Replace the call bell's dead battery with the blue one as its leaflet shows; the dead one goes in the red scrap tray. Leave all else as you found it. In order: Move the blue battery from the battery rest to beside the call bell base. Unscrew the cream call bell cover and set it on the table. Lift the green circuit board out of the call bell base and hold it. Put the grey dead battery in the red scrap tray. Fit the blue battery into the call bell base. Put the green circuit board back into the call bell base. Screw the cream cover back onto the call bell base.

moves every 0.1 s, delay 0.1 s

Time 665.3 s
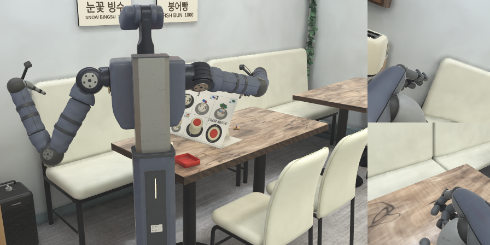C516 R581627811448585509518500598025t516519607i516574608m506543574r490540566l478539560e587590705 L328590703538545581584519449096t515512623i521394624m504394625r487393622l472396602e367640626

R500509500e500510499 L500509500e502508500
R499516500e500518499 L500516500e500516500
R499522500e500522499 L500522500e500522500
R500526500e500524499 L500526500e503524500
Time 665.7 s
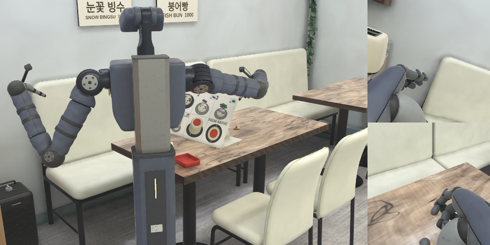C516 R581631811448585510519500598025t516519607i516574608m506543574r490540566l478539560e587594704 L328594703538545581584519449096t515512623i521394624m504394625r487393622l472396602e367644626

R500526500e500524500 L500527500e505524500
R500524500e500522500 L500524500e502522500
R500521500e500521500 L500521500e500521500
R500520500e500521499 L500520500e499521500
